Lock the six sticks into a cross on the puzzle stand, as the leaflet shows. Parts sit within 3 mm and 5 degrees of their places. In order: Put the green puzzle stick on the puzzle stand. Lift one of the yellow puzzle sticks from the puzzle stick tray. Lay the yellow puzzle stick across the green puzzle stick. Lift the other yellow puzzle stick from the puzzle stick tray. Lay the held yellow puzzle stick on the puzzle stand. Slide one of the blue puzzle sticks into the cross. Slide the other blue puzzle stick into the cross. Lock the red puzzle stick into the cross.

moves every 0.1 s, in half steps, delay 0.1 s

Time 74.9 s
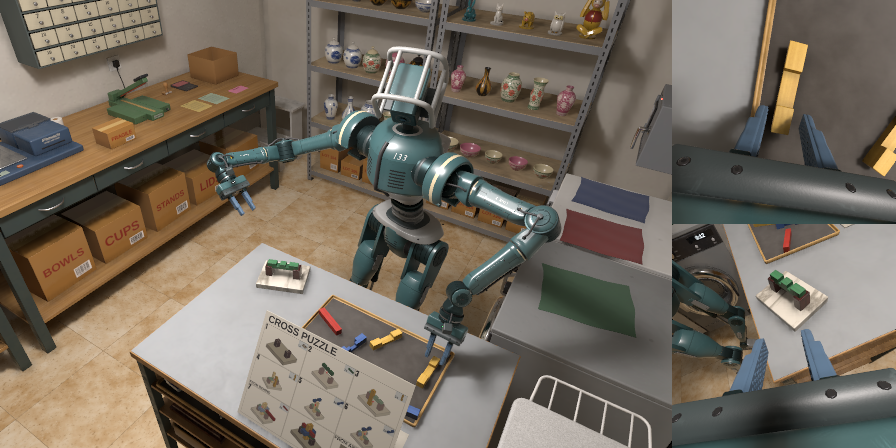C536 R429746605557561445431500428040e457722680 L583784474478592468419500558038e651686514

L500526500
L500516500
hold
hold
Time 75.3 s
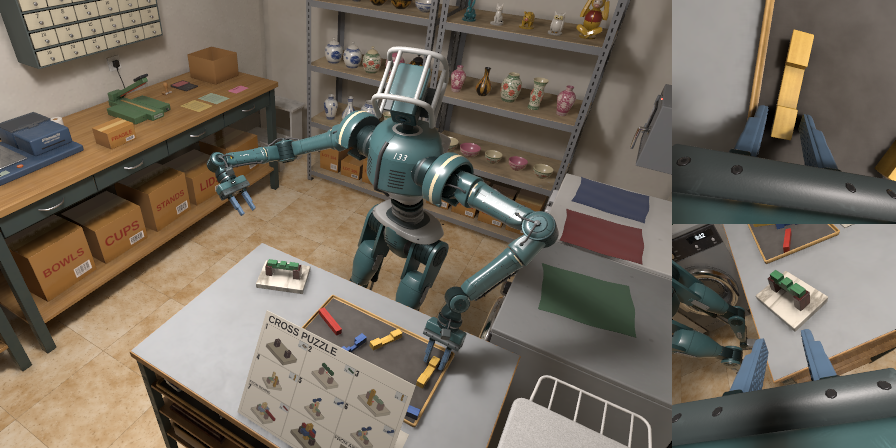C536 R429746605557561445431500428040e457722680 L583789474478592468419501558038e649690513

L500500500500500500462
hold
hold
hold
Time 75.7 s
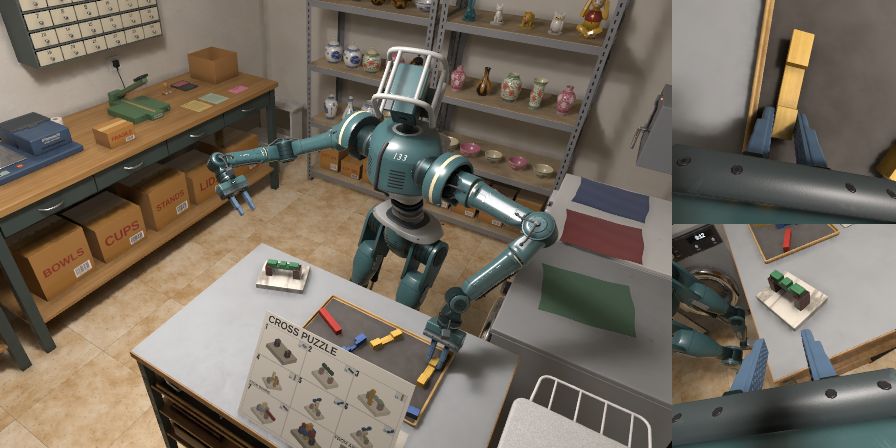C536 R429746605557561445431500428040e457722680 L583789474478592468419501558022e649690513

hold
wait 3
R504498494 L500490500
R512494488500498498500 L498480502
R522488476498494494500 L494466506502504500500
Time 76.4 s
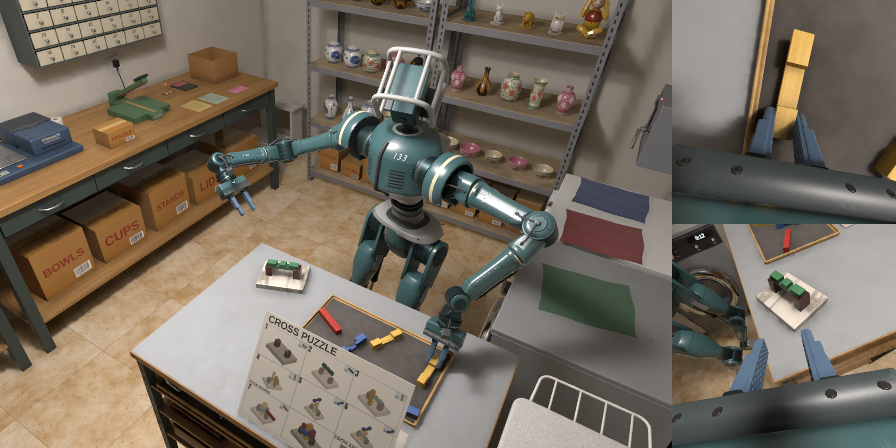C536 R429746604557561445431500428040e457722679 L583788474478592468418501558021e650689513

R532482464498492492500 L484458514502508502500
R542478452496490488500 L470454526504516502500
R548476446496490486500 L454456538506522502500
R550474444494490486500 L438460550508530504500
